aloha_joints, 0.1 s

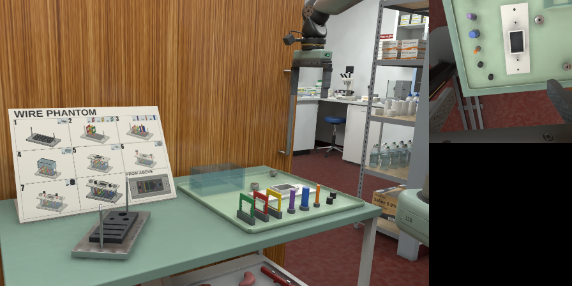R joints 59 4 -3 108 1 67 -81, 240 -364 1190, 1 0 -100, 33 -95 0, 110. Torso joints 588. Base. Camera 739 643 1242, -21 -96 -19, -98 21 4
[1.024, 0.076, -0.051, 1.884, 0.014, 1.177, -1.413, 1.00, 0.588, 0.000, 0.000, 0.000]

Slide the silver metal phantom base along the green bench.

[0.996, 0.089, -0.034, 1.886, 0.023, 1.153, -1.355, 1.00, 0.588, 0.000, 0.000, 0.000]
